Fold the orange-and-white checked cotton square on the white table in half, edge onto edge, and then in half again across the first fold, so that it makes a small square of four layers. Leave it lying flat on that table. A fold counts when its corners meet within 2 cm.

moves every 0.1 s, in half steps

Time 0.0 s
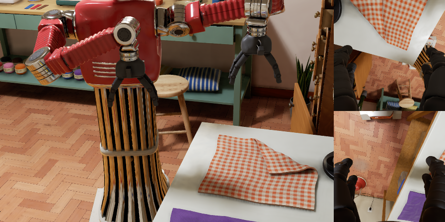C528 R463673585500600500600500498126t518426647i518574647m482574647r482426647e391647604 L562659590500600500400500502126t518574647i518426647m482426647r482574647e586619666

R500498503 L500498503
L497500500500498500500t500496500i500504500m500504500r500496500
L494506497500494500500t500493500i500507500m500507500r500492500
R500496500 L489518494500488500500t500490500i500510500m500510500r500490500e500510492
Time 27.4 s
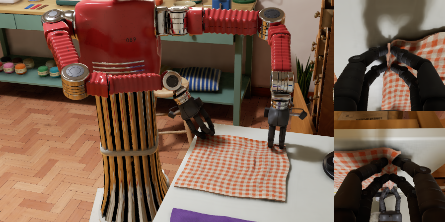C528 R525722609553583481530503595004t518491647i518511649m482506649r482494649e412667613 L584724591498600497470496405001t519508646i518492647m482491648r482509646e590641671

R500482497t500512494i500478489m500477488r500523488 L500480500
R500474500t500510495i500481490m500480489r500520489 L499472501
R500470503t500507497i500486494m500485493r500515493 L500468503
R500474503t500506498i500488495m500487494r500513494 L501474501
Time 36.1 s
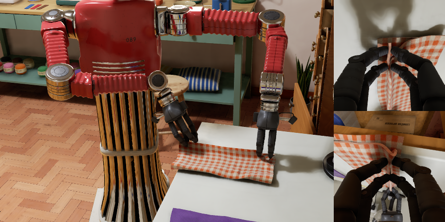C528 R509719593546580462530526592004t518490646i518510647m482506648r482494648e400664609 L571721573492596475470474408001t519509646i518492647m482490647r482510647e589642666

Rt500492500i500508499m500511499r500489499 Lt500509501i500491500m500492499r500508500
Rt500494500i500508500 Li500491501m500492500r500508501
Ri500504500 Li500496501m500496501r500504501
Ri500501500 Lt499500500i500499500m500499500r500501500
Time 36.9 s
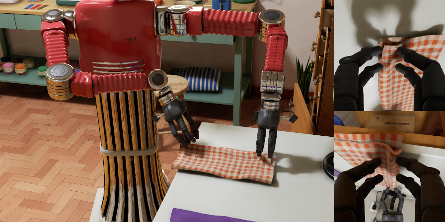C528 R509717593546580462533524591028t518478646i518522646m482522647r482478647e400664609 L572719573493597477468476408028t518522647i518478647m482478647r482522647e589641665

R501452513514514492500 L503452514513516493500t500500499i500499500m500499500r500501500
R494448508513514496500 L496456510514522486500t500501500i500499500m500499500r500501500
R484452501510510502500 L486470505514526480500t500503500i500497500m500496500r500504500
R463456494507506504500 L470478501513528479500t500508500i500492500m500492500r500508500
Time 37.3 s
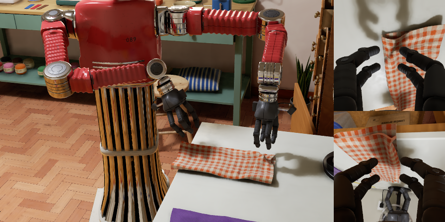C528 R508708595546582465541516590039t518472646i518528646m482527647r482473647e400661608 L571712575498599486455487412034t518525646i518475647m482475647r482525647e588640662

R444462488506504506500e455472485 L456484498512530478500t500509500i500490500m500490500r500510500
R422468486506504506500e435474485 L442486498510532479500m500493500e484484455
R408470483506504506500 L432486499510532479500
R400474483503502506500 L425488501509530480500
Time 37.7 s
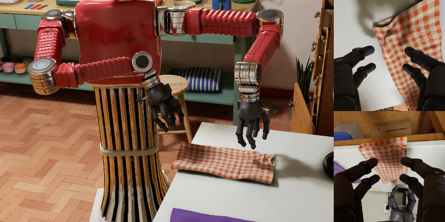C528 R495701592541585467544513589040t518472646i518528646m482528647r482472647e386656605 L562709575511599494436502424053t518534646i518465647m482465647r482535647e584637653

R397476483501502507500 L422492501509530480500t500501500
R396478482501502507500 L419494500509530480500
R394478480504502507500e405478509 L417496500509530480500
R396478482504502507500e409476513 L418496502510530479500
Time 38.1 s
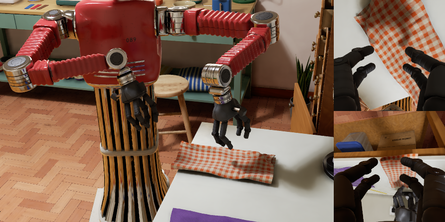C528 R470696588537587468544514589040t518472646i518528646m482528647r482472647e367653606 L543708575526596496420519443055t518535646i518465647m482465647r482535647e578635640

R403476483504504507500e416480517 L424496502510530479500
R412476485504504507500e429482519 L429498505510530479500
R418474485504504507500e438478519 L432500505510530479500
R425474486504502507500 L435502508510530479500
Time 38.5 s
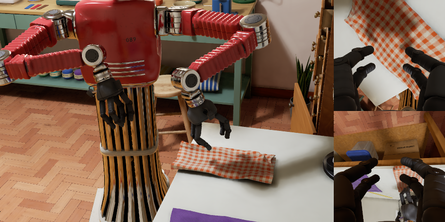C528 R450691584532590470546513588040t518472646i518528646m482528647r482472647e350648610 L528708575541591495414537464055t518535646i518465647m482465647r482535647e566633627

R425476486504504507500 L438504511510532479500e438494446
R428476486504504507500 L439506512510532479500e436494448
R429476488504504507500 L438508513507530479500e433494451
R432478488506504506500 L439508515509530480500e435500457
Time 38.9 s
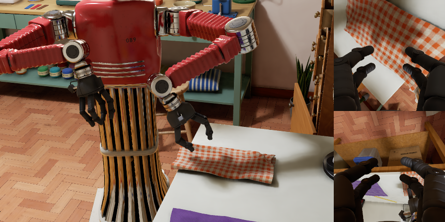C528 R434687581527592472548513587040t518472646i518528646m482528647r482472647e339645615 L515709577554584491416552487055t518535646i518465647m482465647r482535647e553632616

R434478489506504506500 L439510515510532479500
R434480489504502507500 L440512516510530479500e428502461
R435478488504502507500 L442512515509530480500e420486464
R445480489503504506500 L452510514509526483500e424488471
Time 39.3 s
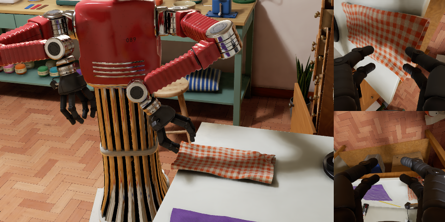C528 R420683578522594475549512586040t518472646i518528646m482528647r482472647e331642620 L502712580563576483425565510055t518535646i518465647m482465647r482535647e537631607

R455484494501504504500 L460508514507522485500
R469488497501502504500 L472506511506516489500
R482492498 L482502507503510494500
R493494499 L491500503
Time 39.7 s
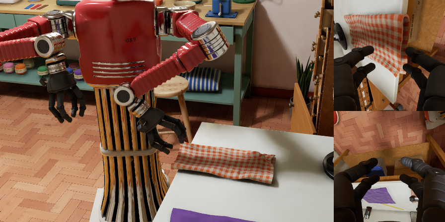C528 R412681577519595475550512586040t518472646i518528646m482528647r482472647e327641623 L495714582567571478433571522055t518535646i518465647m482465647r482535647e527631604

hold
L500498503500500500500
L501496501
L501496501500498500500t500502500i500498500m500498500r500502500
L506500500500492500500
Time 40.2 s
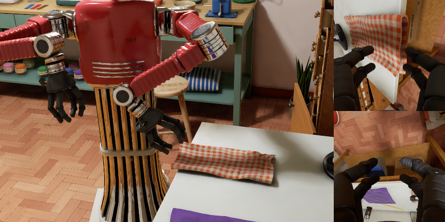C528 R412681577519595475550512586040t518472646i518528646m482528647r482472647e327641623 L495714582567571478433571522055t518535646i518464647m482465647r482535647e527632604

L510506502501486499500t500502500m500498500r500502500
L508516500501488499500
L504526501
L501532501
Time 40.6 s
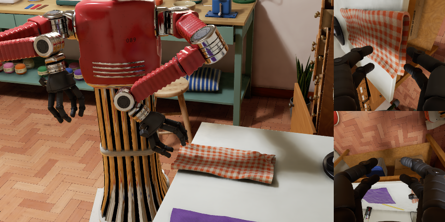C528 R412681577519595475550512586040t518472646i518528646m482528647r482472647e327641623 L497717582569571484432571517058t518537646i518463647m482463647r482537647e526635603

L501536501
L506534500
L510528499
L517518497
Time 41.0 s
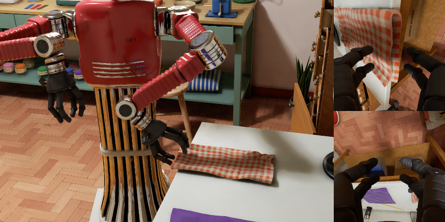C528 R412681577519595475550512586040t518472646i518528646m482528647r482472647e327641623 L498725581569570484432571517059t518537646i518463647m482463647r482537647e526639603

L524508496
L527502496
L524498496t500498500i500502500m500502500r500498500
L520498497t500495500i500505500m500505500r500495500
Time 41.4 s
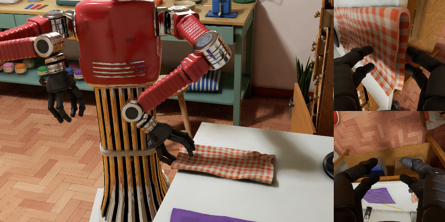C528 R412681577519595475550512586040t518472646i518528646m482528647r482472647e327641623 L503727580569571484432571517059t518537646i518463647m482463647r482537647e529639604

L513500499
Lt500495500i500505500m500505500r500495500
L499494501t500495500i500505500m500505500r500495500
L494492503t500495500i500505500m500505500r500495500
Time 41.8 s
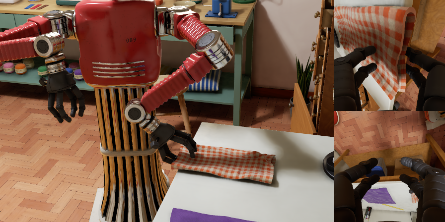C528 R412681577519595475550512586040t518472646i518528646m482528647r482472647e327641623 L505727580569570484432571517048t518532646i518468647m482468647r482532647e531639604

L494492503t500495500i500505500m500505500r500495500
L494492503t500495500i500506500m500505500r500495500
L496492501t500495500i500506500m500505500r500495500
L496494501t500495500i500505500m500505500r500495500
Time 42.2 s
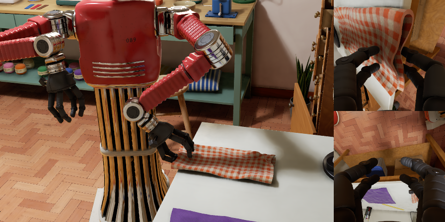C528 R412681577519595475550512586040t518472646i518528646m482528647r482472647e327641623 L504726580569571483432571517033t518525646i518475647m482475647r482525647e530639604

L496494504t500495500i500506500m500505500r500495500
L496492504t500495500i500506500m500505500r500495500
L497492503t500495500i500506500m500505500r500495500
L496492501t500495500i500506500m500505500r500495500
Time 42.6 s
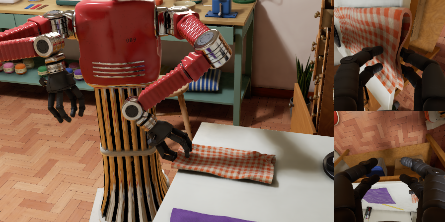C528 R412681577519595475550512586040t518472646i518528646m482528647r482472647e327641623 L503725580569571483432571517022t518519646i518481647m482480647r482520647e530638604

L494492503t500495500i500506500m500505500r500494500
Lt500495500i500506500m500505500r500494500
L497494503t500495500i500506500m500505500r500494500
L499492501t500495500i500506500m500505500r500494500
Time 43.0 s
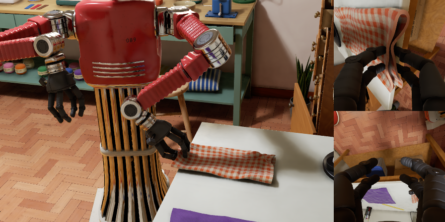C528 R412681577519595475550512586040t518472646i518528646m482528647r482472647e327641623 L502724580569570484432571517009t518513647i518488647m482485647r482514647e529638604

L499492501t500495500i500507499m500505500r500494500
L500492503t500495500i500508499m500506500r500494500
L500494503t500494499i500509498m500507499r500493499
L499496501t500498499i500505498m500508499r500492499
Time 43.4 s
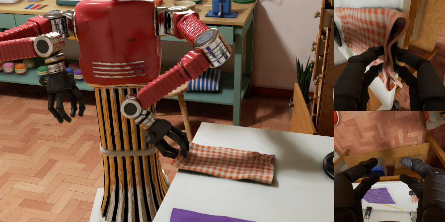C528 R412681577519595475550512586040t518472646i518528646m482528647r482472647e327641623 L502723581569570483432571517005t518510648i518489649m482488648r482509648e529637604

L497498503m500506499r500492499
L497498503t500493497i500512495m500509496r500491496
Lt500487495i500519492m500517492r500484492
Lt500483492i500526487m500524487r500478487
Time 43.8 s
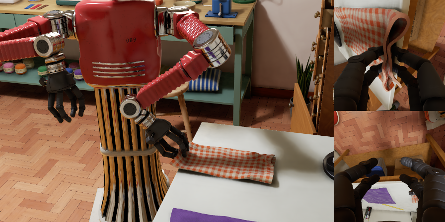C528 R412681577519595475550512586040t518472646i518528646m482528647r482472647e327641623 L501723581569570484432571517004t518509647i518490649m482489648r482508648e529638604

Lt500483492i500527486m500525487r500477487
hold
Lm500524488
hold
hold
L499498501
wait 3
L506488500500500506500
L510476499501500510500
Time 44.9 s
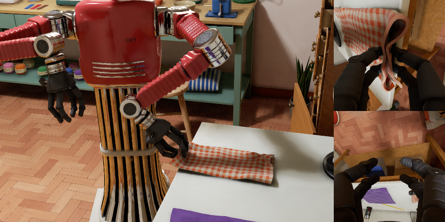C528 R412681577519595475550512586040t518472646i518528646m482528647r482472647e327641623 L501723581568571484431570517003t518509647i518490648m482489648r482508648e530637604

R500496503 L521454496503500517500
L534436492504500524500
L548430486507498533500
L561432482508498537500
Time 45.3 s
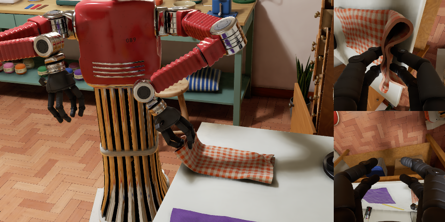C528 R412681577519595475550512586040t518472646i518528646m482528647r482472647e327641623 L508712579555582486420557519003t518509647i518490648m482489648r482508648e546629612

L571438478509498538500i500526487
L574444478509500538500e597482582
L578450477509500538500
L582460476508498537500
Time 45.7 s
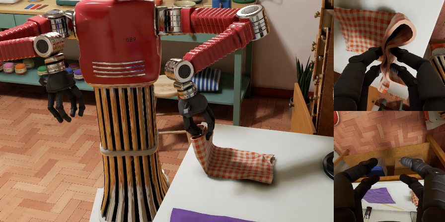C528 R412680577519595475550512586040t518472646i518528646m482528647r482472647e327640623 L523700574529595493407530522002t518509647i518491648m482490648r482508648e567625629

L584478477508498537500
L584490474508500537500
L582502476509500538500
L581514477508500537500
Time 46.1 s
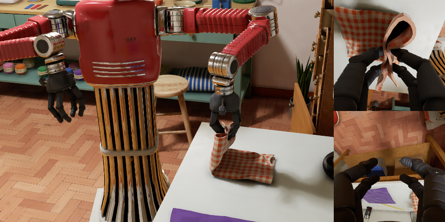C528 R412681577519595475550512586040t518472646i518528646m482528647r482472647e327640623 L538698569505600499403505522002t518509648i518491648m482490647r482508648e577630641

L585526476507500538500
L587532474508500537500
L584542474507500533500
L577548475504500527500
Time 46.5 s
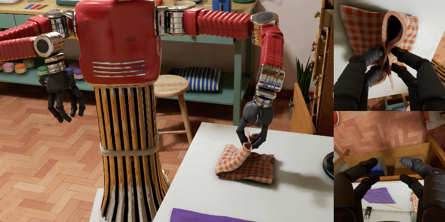C528 R412681577519595475550512586040t518472646i518528646m482528647r482472647e327640623 L557705563474597506406474521002t518510648i518491648m482490647r482508648e578637641

L568554481504498518500
L554554486501498513500
L535542491501500507500
L520526495500500503500
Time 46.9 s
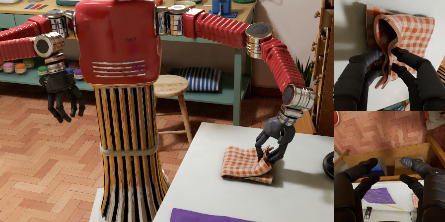C528 R412681577519595475550512586040t518472646i518528646m482528647r482472647e327640623 L568716560464593507409463519002t518510648i518491648m482490647r482508648e572644633

L509510497
hold
L501498501
hold
hold
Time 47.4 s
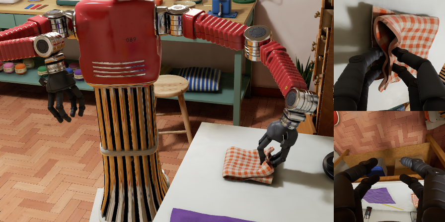C528 R412681577519595475550512586040t518472646i518528646m482528647r482472647e327640623 L570719559463593507409463519002t518510648i518491648m482490647r482508648e571645632

L499498499
L497498494500498500500
L497500491
L499500490500498500500
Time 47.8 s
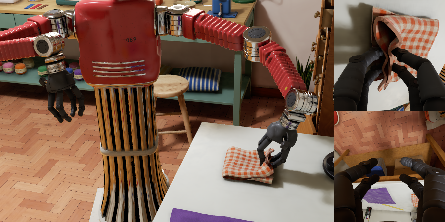C528 R412681577519595475550512586040t518472646i518528646m482528647r482472647e327640623 L569719558464593507409463518002t518510648i518491648m482490647r482508648e570646631

hold
hold
hold
hold
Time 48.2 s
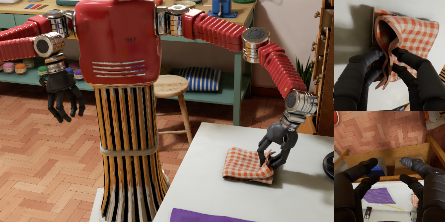C528 R412681577519595475550512586040t518472646i518528646m482528647r482472647e327640623 L569719557464593507409463518002t518510648i518491648m482490647r482508648e569646630

hold
Lt500484492i500522488m500521490r500479489
Lt500493495i500511493m500511494r500490493
Lt500503498i500498498m500498498r500503498
Lt500507499i500492499m500493500r500508499
Lt500507500i500491500m500492500r500508500
Li500492500m500493500r500507500
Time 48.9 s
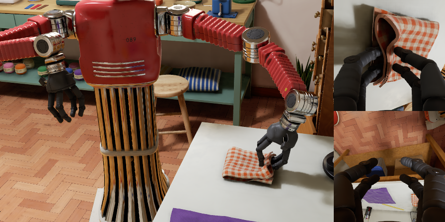C528 R412681577519595475550512586040t518472646i518528646m482528647r482472647e327640623 L569719557464593507409463518015t518516646i518485647m482485646r482515646e569646630

Lt500501500i500497500m500497500r500503500
Lm500500501
L501496501t500503500i500497500m500497500r500503500
L507496499500500497500t500505500i500495500m500495500r500505500
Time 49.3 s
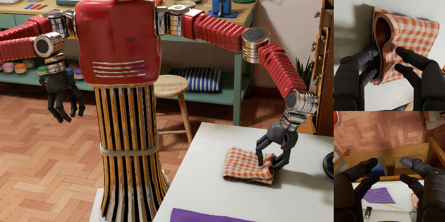C528 R412681577519595475550512586040t518472646i518528646m482528647r482472647e327640623 L569719557464593507409463518022t518519646i518481647m482481647r482519646e569646630

L518496496497500491500
L533496493496500484500e499486496
L544488493496500482500
L548470495496500479500
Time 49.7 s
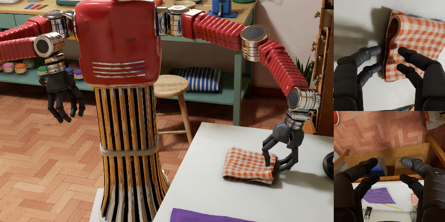C528 R412681577519595475550512586040t518472646i518528646m482528647r482472647e327641623 L577718555474597505405474519029t518522646i518477647m482477647r482523646e569644629

L542450503497500483500
L527424516497500491500
L508408526
L491404534
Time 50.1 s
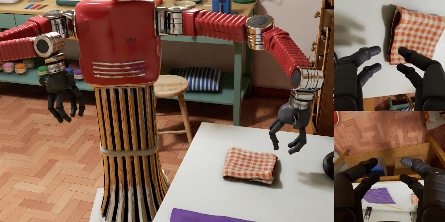C528 R412681577519595475550512586040t518472646i518528646m482528647r482472647e327641623 L582702558480598503404480519029t518522646i518477647m482477647r482523646e574636635

L478410538
L468418542
L464430541
L463444536
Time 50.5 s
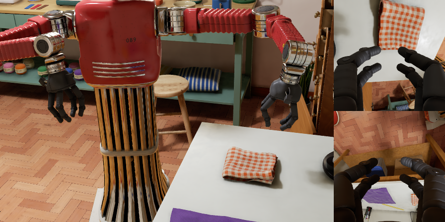C528 R412681577519595475550512586040t518472646i518528646m482528647r482472647e327641623 L575686567480598503404480519029t518522646i518477647m482477647r482523646e580630646

L469460528
L477474520
L489486511
L494492506
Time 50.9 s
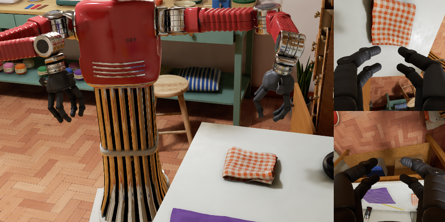C528 R412681577519595475550512586040t518472646i518528646m482528647r482472647e327641623 L571682570480598503404480519030t518522646i518477647m482477647r482523646e582629650

hold
hold
L499502493500500497500
L495510483499502493500e490492482
L490520467499504487500e482490470
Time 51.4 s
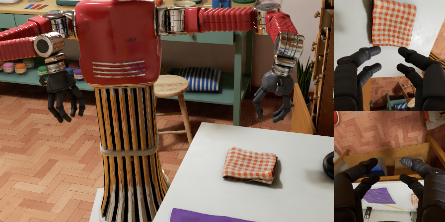C528 R412681577519595475550512586040t518472646i518528646m482528647r482472647e327641623 L570683568482598503404482520030t518522646i518477647m482477647r482523646e581629648

L486532452497504483500
L482550442496504482500
L481566435495506480500
L482576439496506484500
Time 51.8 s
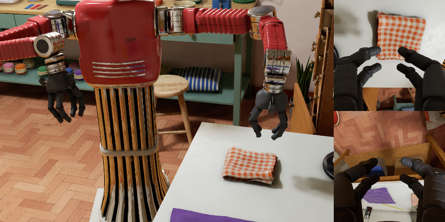C528 R412681577519595475550512586040t518472646i518528646m482528647r482472647e327641623 L567693556495600502403495523030t518522646i518477647m482477647r482523646e574629637

L484580446496502490500
L489576460497500494500
L492570474
L494558489
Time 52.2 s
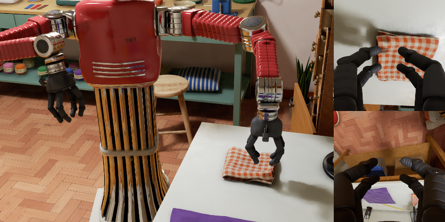C528 R412681577519595475550512586040t518472646i518528646m482528647r482472647e327641623 L565710547500600501403500525030t518522646i518477647m482477647r482523646e567636627

L497544497
L501530501
L500522503
hold
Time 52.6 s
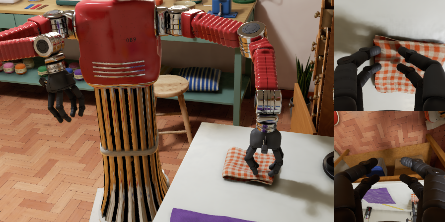C528 R412681577519595475550512586040t518472646i518528646m482528647r482472647e327640623 L565719546500600501403500525030t518522646i518477647m482477647r482523646e566640626

hold
L501496501
L501498501
hold
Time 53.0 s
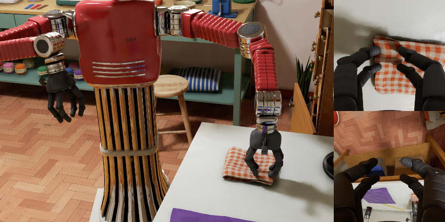C528 R412681577519595475550512586040t518472646i518528646m482528647r482472647e327641623 L565719546500600500403500525029t518522646i518477647m482477647r482523646e566640626

hold
hold
L500500503
L500504503
L500506503
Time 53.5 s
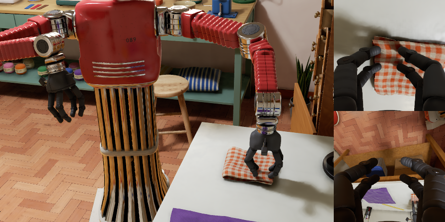C528 R412681577519595475550512586040t518472646i518528646m482528647r482472647e327641623 L565720546500600500403500525029t518522646i518477647m482477647r482523646e566640626

L500506500
L500506500
L500506503
L500504503t501501500
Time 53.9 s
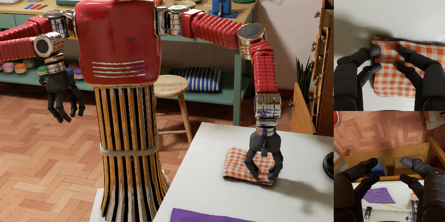C528 R412681577519595475550512586040t518472646i518528646m482528647r482472647e327640623 L565721546500600500403500524029t518522646i518477646m482477647r482522646e565641626

hold
hold
L500494503
L500482503t500501501r500501501
L501464504
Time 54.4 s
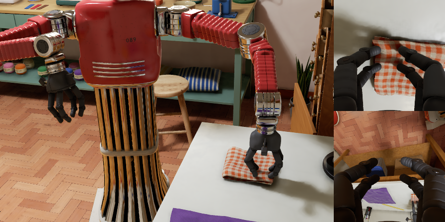C528 R412681577519595475550512586040t518472646i518528646m482528647r482472647e327641623 L565720546500600500403500525030t519523646i518477646m482477647r482523647e566641626

L501448510499502501500
L505450526
L512466544r500499499
L518482561
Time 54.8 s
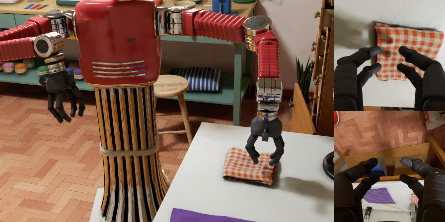C528 R412681577519595475550512586040t518472646i518528646m482528647r482472647e327641623 L566711553500600500403500525030t519524647i518477646m482477647r482523647e571636632

L520494570
L520506570
L518520564
L514530545
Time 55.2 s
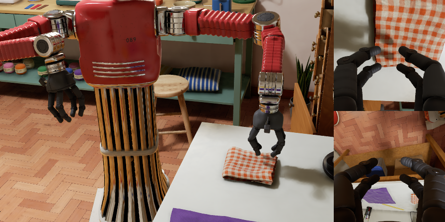C528 R412681577519595475550512586040t518472646i518528646m482528647r482472647e327641623 L570714566500600499403500525030t519524647i518477646m482477647r482523646e581637645

L507536527
L503530511
L501520504
L500510503
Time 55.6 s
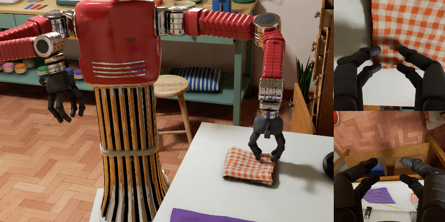C528 R412681577519595475550512586040t518472646i518528646m482528647r482472647e327641623 L571720569500600500403500525030t519523647i518477646m482477647r482523646e582639647

hold
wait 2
L500500500
L500502500
L500504503
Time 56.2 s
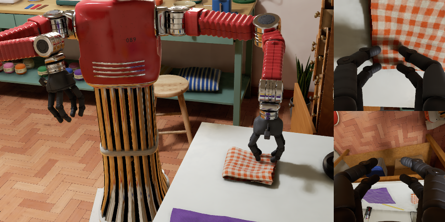C528 R412681577519595475550512586040t518472646i518528646m482528647r482472647e327641623 L571721569500600500403500525030t519523647i518477646m482477647r482522646e582639647

L500504503t499500499
L501504501r500501501
L501504501
hold
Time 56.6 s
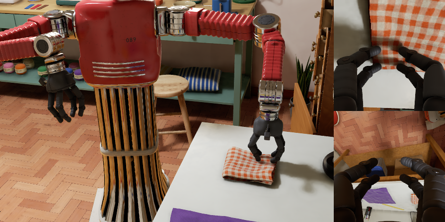C528 R412681577519595475550512586040t518472646i518528646m482528647r482472647e327641623 L571721569500600500403500525030t518523646i518477646m482477646r482522647e582640647

Lt500499500
L500502503
hold
Lr500502500
L501498501t500504500i500496500m500495500r500507500
L501490501t500509500i500491500m500491500r500511500
L503474503t501514500i500486500m500486500r500516500
L501454504t501517500i500484500m500483500r500519500
